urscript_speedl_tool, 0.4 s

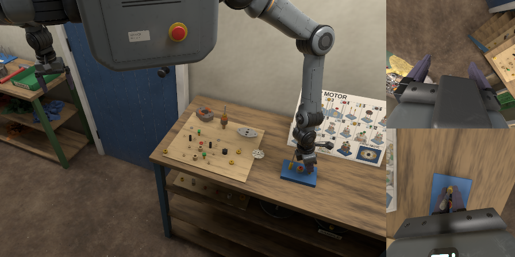R 497 932 801, 34 94 -1, -3 0 -100, 13. L -564 610 971, 0 100 0, 98 0 22, 94. Base. Camera 995, -1 66 76, 100 1 0

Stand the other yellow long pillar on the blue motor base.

speedl(in_tool([-0.005, 0.001, 0.011, 0.00, 0.00, 0.00]), a=5) # right
rq_move(193) # right
speedl(in_tool([0.000, 0.000, 0.000, 0.00, 0.00, 0.00]), a=5) # left
rq_move(0) # left
set_base([0.000, 0.000, 0.000])
